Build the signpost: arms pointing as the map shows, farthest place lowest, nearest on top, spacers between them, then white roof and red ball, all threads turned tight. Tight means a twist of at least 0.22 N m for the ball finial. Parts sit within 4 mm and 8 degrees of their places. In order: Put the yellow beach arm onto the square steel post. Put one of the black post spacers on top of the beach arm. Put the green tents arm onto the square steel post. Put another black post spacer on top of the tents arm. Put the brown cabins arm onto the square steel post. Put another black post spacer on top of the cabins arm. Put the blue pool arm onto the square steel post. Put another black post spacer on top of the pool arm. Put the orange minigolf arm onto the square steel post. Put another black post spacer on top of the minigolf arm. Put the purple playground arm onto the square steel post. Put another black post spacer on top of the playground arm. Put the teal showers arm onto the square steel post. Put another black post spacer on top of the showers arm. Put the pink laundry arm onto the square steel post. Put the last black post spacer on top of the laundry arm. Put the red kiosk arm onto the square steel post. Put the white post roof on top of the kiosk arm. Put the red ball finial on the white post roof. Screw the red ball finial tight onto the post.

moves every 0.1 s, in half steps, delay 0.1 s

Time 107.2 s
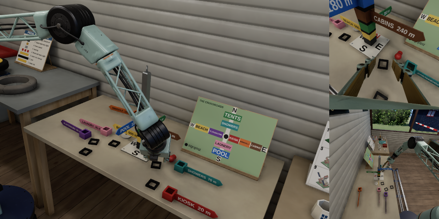C526 R508694510506577564600501490066e427542481

hold
hold
R500512504
R500524508
R499536514
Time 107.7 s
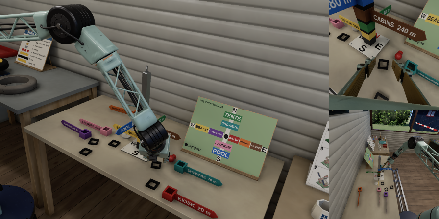C526 R508697511507577564599500489065e428543482

R499538516
R501532514500500498500
R501522510
hold
R500502500
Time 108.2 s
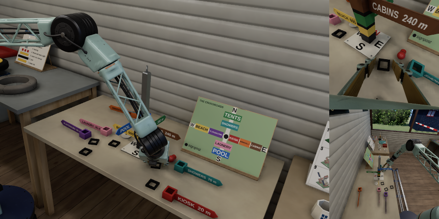C526 R508704514507576564599500490065e429549483

hold
R500500500500500500468
hold
hold
hold
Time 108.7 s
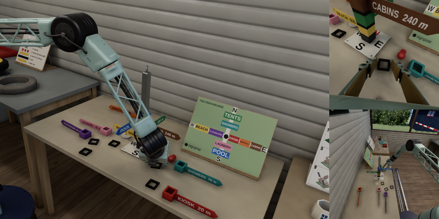C526 R508704514507576564599500490047e429549483

hold
hold
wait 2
R500488498
R500470496
R498440496
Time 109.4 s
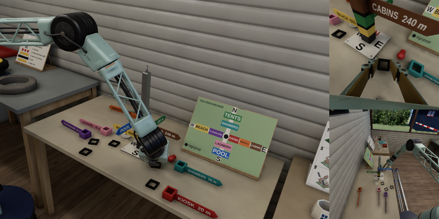C526 R508701514507576564599499489046e429546483

R494418500498502502500
R494400504
R494394508498502502500
R494394510498502502500
R493394512498502502500
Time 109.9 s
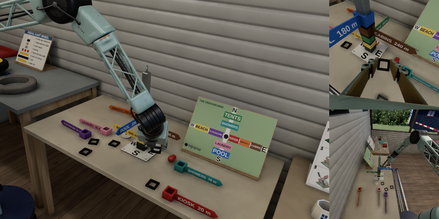C526 R506675515510578562599498485046e423521486

R493396512500502504500
R491396512500504504500
R491394512500504502500
R491394514500504502500
R493396514500504502500
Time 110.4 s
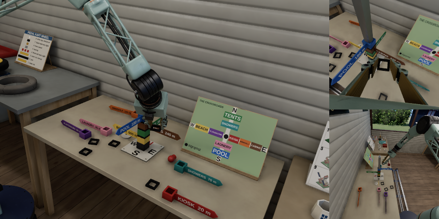C526 R504647518513579560598499480046e413496491

R493396514500506502500
R493396514500506502500
R491396514500506502500
R491396516500506502500
R489396515500508502500
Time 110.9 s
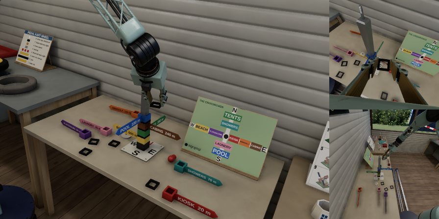C526 R502618522517580558596499473046e400475497

R489398515502508502500
R489398517502508500500
R487398523502510500500
R484400531502512500500
R480408541504514500500
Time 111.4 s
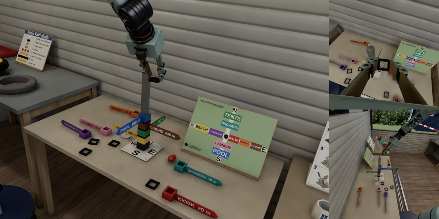C526 R498590528523580556593498463046e384456504

R473420553504514500500
R467442566506516500500
R464466574506516498500
R468500568506514498500
R475522551504510500500
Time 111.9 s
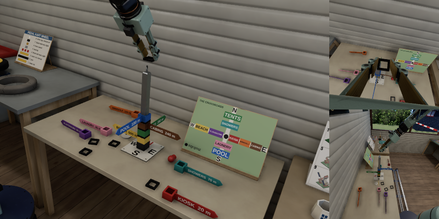C526 R490578545533577554586499449046e369442515

R487530527504506500500
R495524512
R500512502
hold
hold
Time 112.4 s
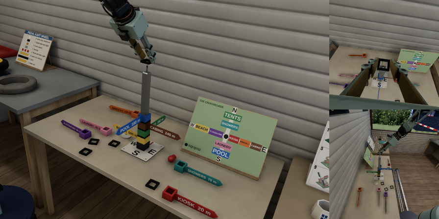C526 R488583549534576555585500447046e370442517

hold
R500514500
R500528500
R500544500
R498552500
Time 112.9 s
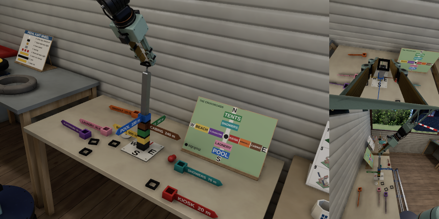C526 R488588549534576555585500447046e373444516

R498546500
R500538498
R500536498
R500548500
R500568502
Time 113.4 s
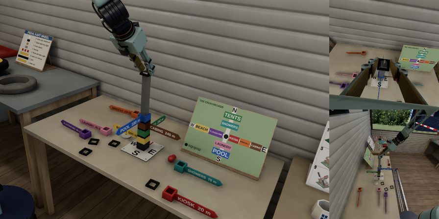C526 R488599549534576555585500447046e378448515

R500582500
R500590500
R500592500
R500590498
R500592498
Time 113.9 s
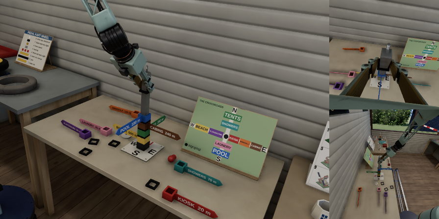C526 R488624549534576555585500447046e393463513

R498590500
R498588500
R498578500
R500564500
R500542500
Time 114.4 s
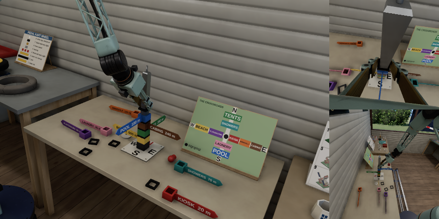C526 R488647549534576555585500447046e405478511

R500524500
R498510500
hold
R500502500
hold
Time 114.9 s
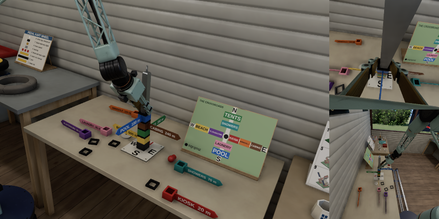C526 R488650549535576555585500447046e406480511

R500502500500500500519
hold
hold
hold
hold
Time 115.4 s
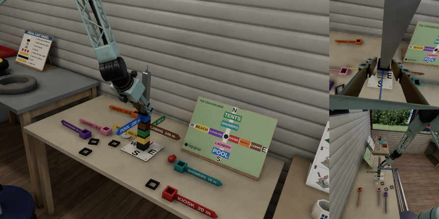C526 R488650549535576555585500447066e407480511

hold
R500498498
R494490492
R487478479498500500500
R472466461498500496500
R457462446496500492500
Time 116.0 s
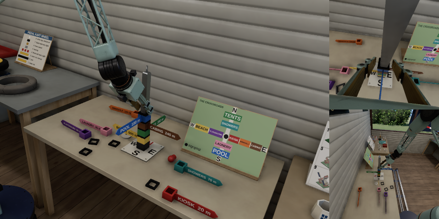C526 R486647546535576554585499447066e403475508

R445474449497502488500
R442490467497502486500
R442508497497500488500
R441516527496498492500
R445524561496496494500
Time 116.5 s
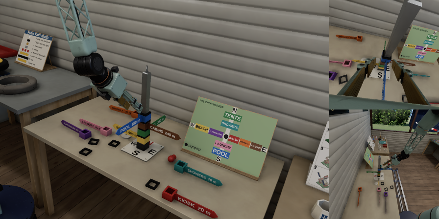C526 R471643538545573551583487446066e397469504

R450526584498494496500
R457530598500494500500
R467532602500494504500
R477532603502492504500
R483532603502492504500
